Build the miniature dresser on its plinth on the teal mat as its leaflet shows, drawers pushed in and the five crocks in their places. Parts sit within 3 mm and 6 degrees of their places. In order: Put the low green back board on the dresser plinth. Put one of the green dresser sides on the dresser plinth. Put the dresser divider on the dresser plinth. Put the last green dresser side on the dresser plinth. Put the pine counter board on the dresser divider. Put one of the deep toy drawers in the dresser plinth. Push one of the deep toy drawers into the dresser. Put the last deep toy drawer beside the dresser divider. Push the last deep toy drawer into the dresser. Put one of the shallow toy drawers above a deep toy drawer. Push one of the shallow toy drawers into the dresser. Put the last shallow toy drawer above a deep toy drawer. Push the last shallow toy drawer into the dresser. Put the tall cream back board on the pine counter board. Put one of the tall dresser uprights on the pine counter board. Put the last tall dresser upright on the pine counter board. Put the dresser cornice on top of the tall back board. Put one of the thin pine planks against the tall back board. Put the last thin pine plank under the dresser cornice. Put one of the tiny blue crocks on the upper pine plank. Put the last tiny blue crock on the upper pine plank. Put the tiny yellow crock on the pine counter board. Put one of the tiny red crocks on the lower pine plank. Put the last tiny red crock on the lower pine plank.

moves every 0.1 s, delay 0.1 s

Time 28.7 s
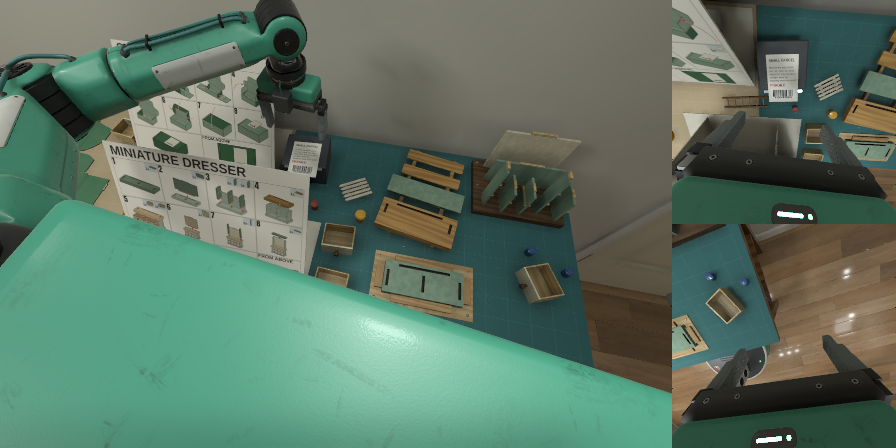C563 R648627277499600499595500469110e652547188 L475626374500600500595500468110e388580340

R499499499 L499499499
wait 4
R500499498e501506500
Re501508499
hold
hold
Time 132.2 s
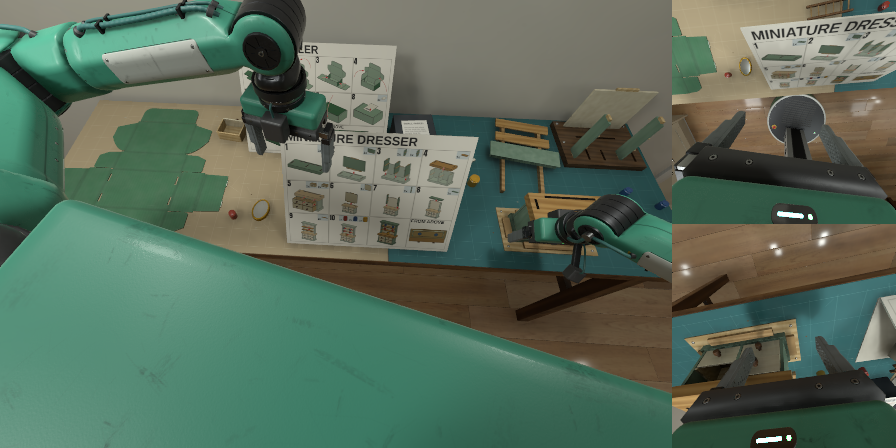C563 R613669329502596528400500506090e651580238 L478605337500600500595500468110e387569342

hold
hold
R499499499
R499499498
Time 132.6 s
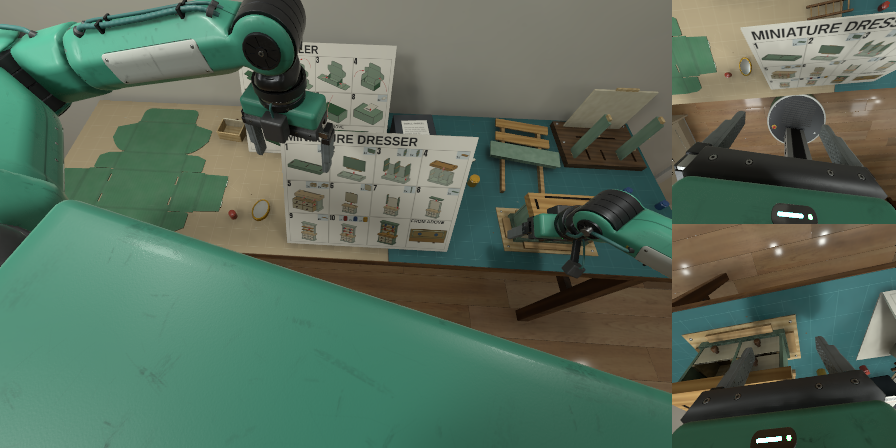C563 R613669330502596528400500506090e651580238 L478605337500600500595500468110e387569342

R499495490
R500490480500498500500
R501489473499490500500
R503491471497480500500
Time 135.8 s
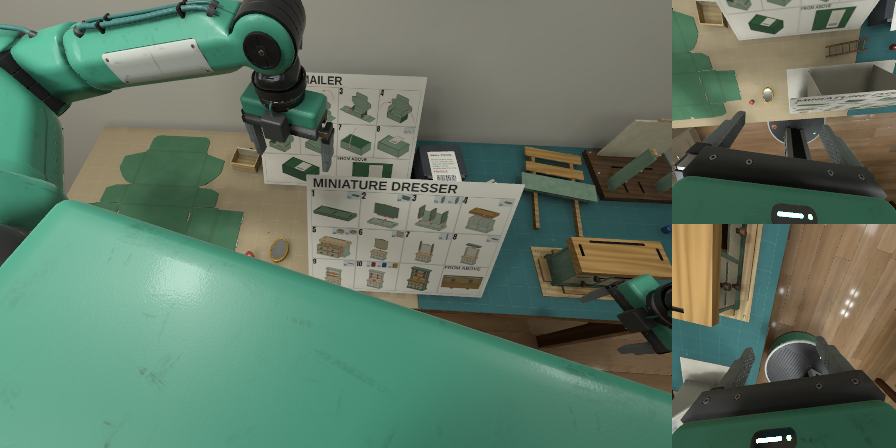C563 R626656277500600500537500407090e653559202 L478605337500600500595500468110e385569345

B539540499
B534535499
B528529499
B520521500
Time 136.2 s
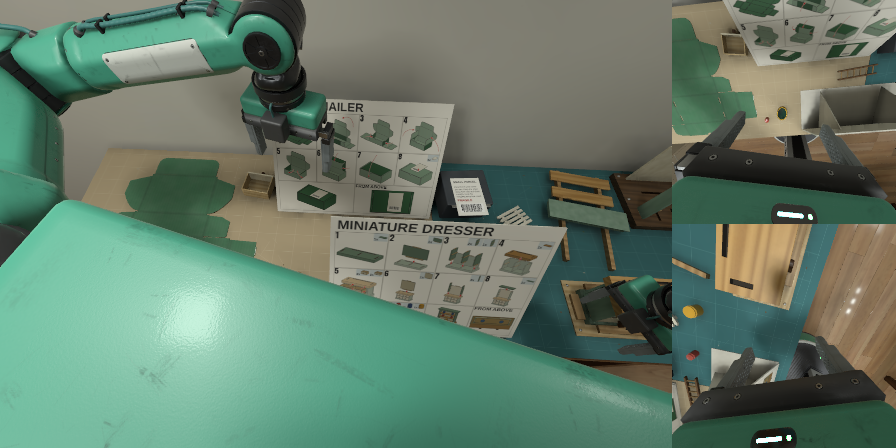C563 R626656277500600500537500407090e655559198 L478605337500600500595500468110e388569341

B512513500
hold
hold
hold
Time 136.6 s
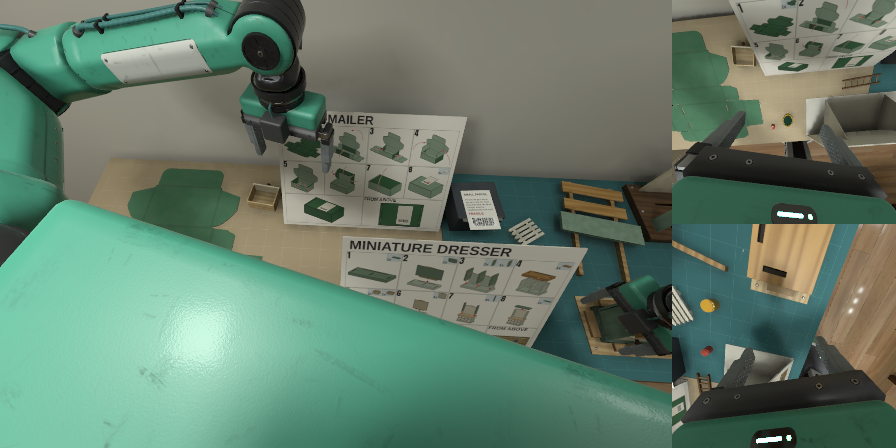C563 R626656277500600500537500407090e655559198 L478605337500600500595500468110e387569341

hold
hold
hold
hold
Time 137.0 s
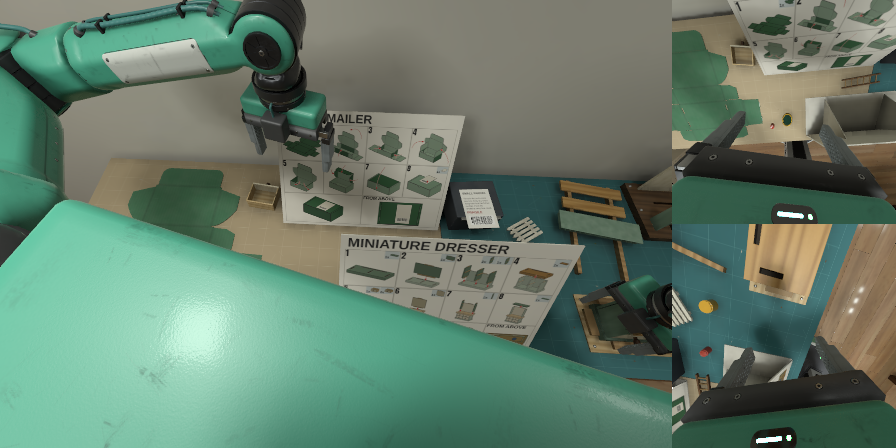C563 R626656277500600500537500407090e655559199 L478605337500600500595500468110e387569342

hold
hold
hold
L492507506499500500494
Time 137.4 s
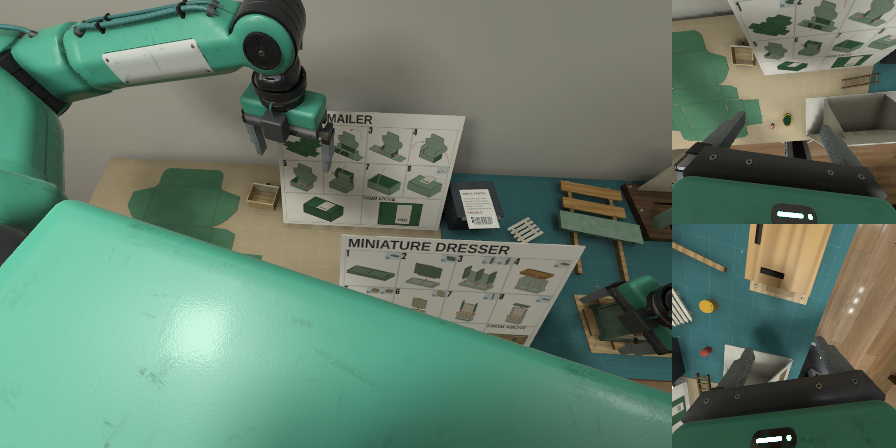C563 R626656277500600500537500407090e655559199 L478605337500600500595500468110e387569342

L483516514498499500500
L473525522497498501500
L466532528496498501500
L463536532495498502500
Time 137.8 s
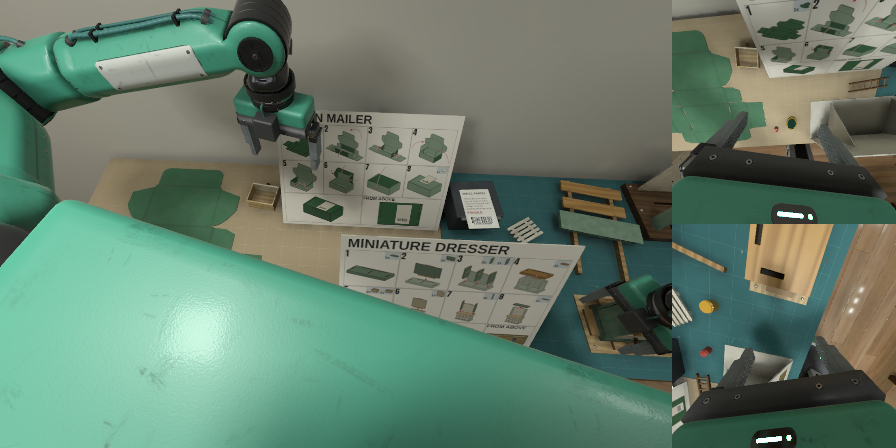C563 R626656277500600500537500407090e655559199 L470614345499600496595500470104e377572335

L462537533495497502500
L462538534494496502500
L462538533494497502500
L464541531494497502500
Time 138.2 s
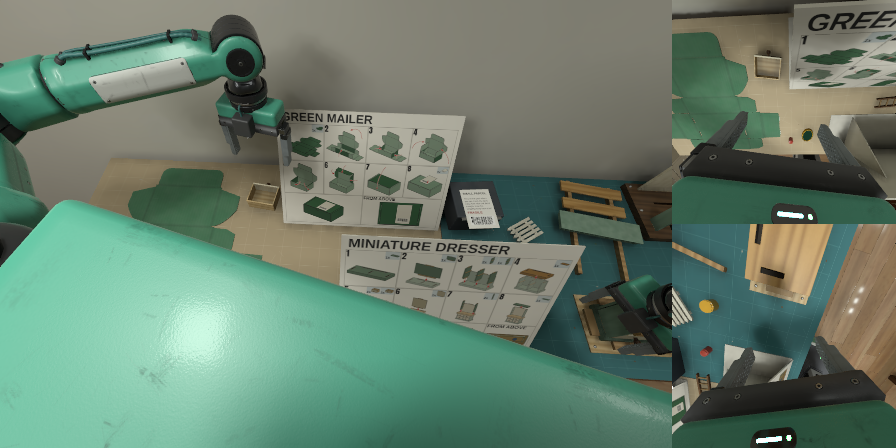C563 R626656277500600500537500407090e655559199 L453631360496599486597500474104e370574328

L467545528493496502500e501507499
L473550523494497501500
L480553518496498501500
L490553510497498501500
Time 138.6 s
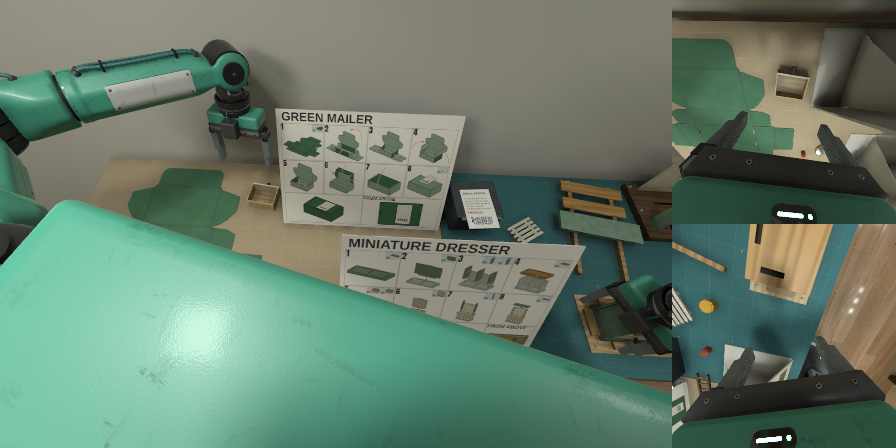C563 R626656277500600500537500407090e655559199 L440652372495597476598499479104e372579328

L501549503498499501500
L507538499
L508526498
L505513498
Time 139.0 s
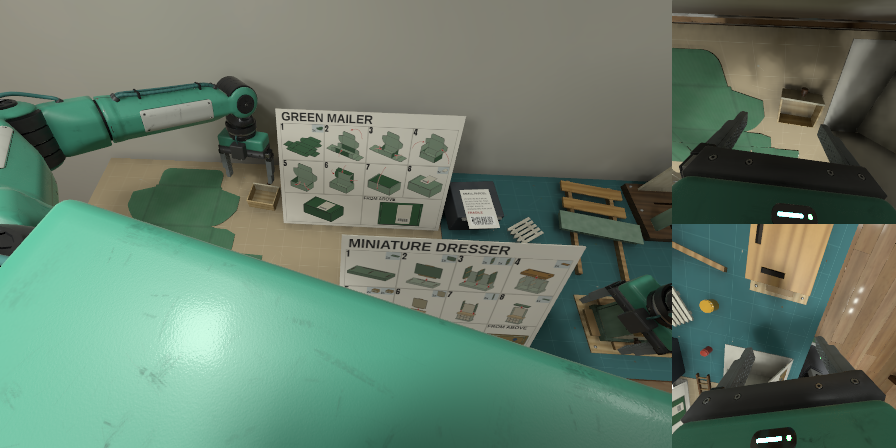C563 R626656277500600500537500407090e655559199 L440671373494596473598500480104e378587329

hold
hold
hold
hold
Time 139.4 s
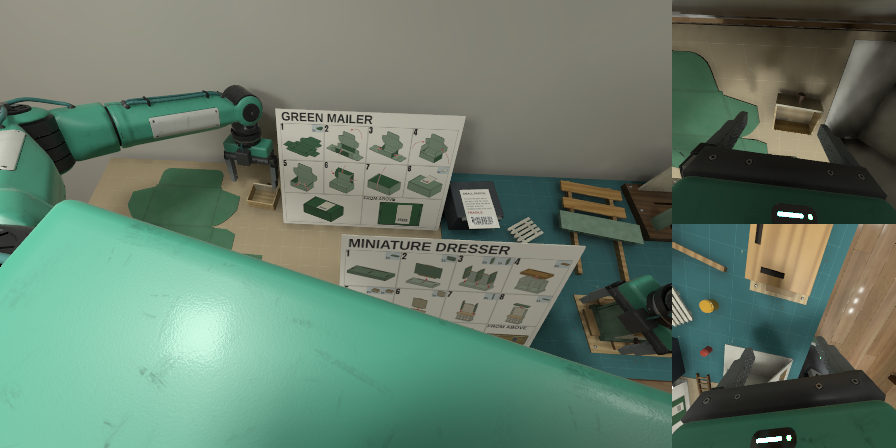C563 R626656277500600500537500407090e655559199 L441674373494596473598500480104e378588330

hold
L500498500
hold
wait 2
L504509499
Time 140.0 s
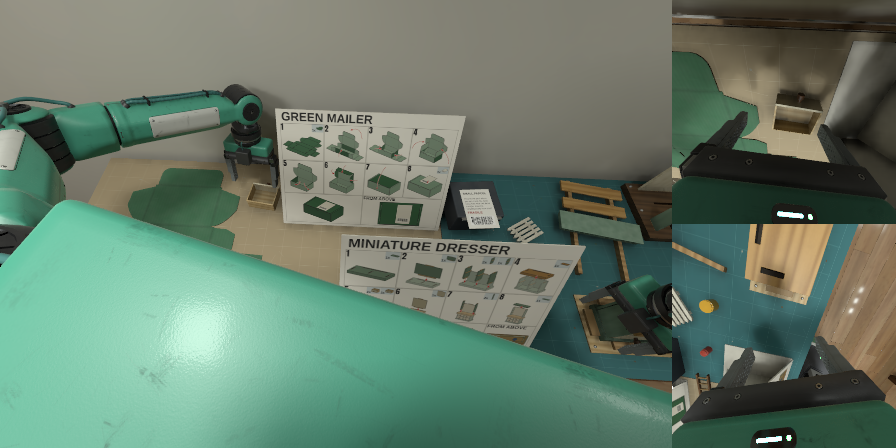C563 R626656277500600500537500407090e655559199 L441673373494596473598500480104e378588330

L508517499500499500500
L507519499
L504518500
L501517499e508505503
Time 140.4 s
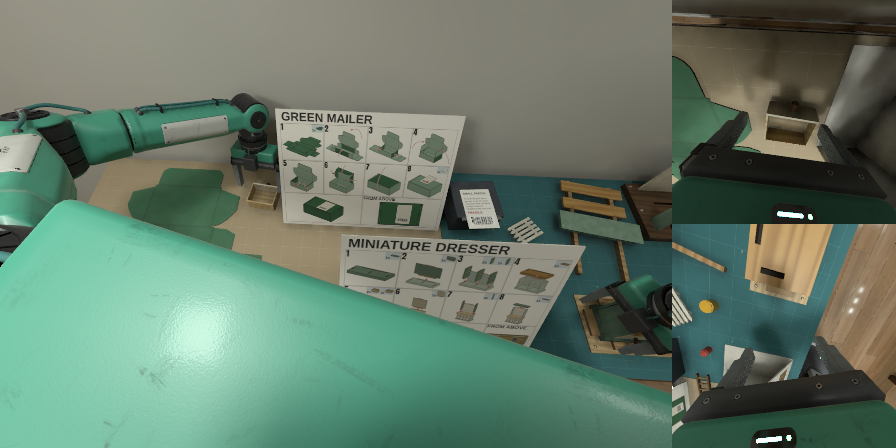C563 R626656277500600500537500407090e655559199 L444682373494596473598500481104e382592331

L500514499
L499508500
hold
hold
